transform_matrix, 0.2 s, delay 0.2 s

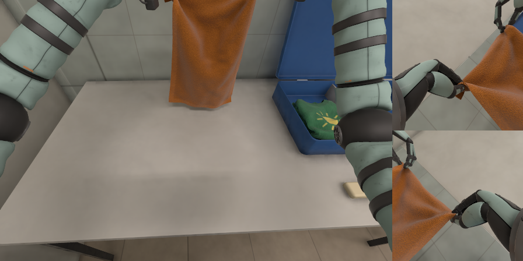R 745 -192 424, 63 35 -69, 60 35 72, 0, tips 11 36 103, 16 50 106, 3 42 103. L 746 32 410, 63 -35 -70, -60 36 -72, 0, tips 12 -37 102, 16 -48 105, 3 -49 104. Base. Head -3 36. Camera 194 -5 507, 66 -4 -75, -5 -100 1
right matrix: -0.494 0.598 0.631 0.745 0.869 0.351 0.348 -0.192 -0.013 0.720 -0.694 0.424; gripper: 0.000; thumb: 0.011 0.036 0.103; index: 0.016 0.050 0.106; middle: 0.003 0.042 0.103
left matrix: -0.498 -0.597 0.629 0.746 -0.867 0.357 -0.348 0.032 -0.017 -0.718 -0.695 0.410; gripper: 0.000; thumb: 0.012 -0.037 0.102; index: 0.016 -0.048 0.105; middle: 0.003 -0.049 0.104
base: 0.000 0.000 0.000
head: -0.052 0.627

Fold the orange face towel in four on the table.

right matrix: -0.494 0.622 0.608 0.742 0.869 0.354 0.345 -0.191 -0.001 0.699 -0.715 0.400; thumb: 0.016 0.056 0.093; index: 0.016 0.031 0.098; middle: 0.003 0.040 0.102
left matrix: -0.498 -0.621 0.606 0.743 -0.867 0.359 -0.345 0.032 -0.003 -0.697 -0.717 0.382; thumb: 0.015 -0.053 0.094; index: 0.016 -0.034 0.099; middle: 0.004 -0.043 0.101
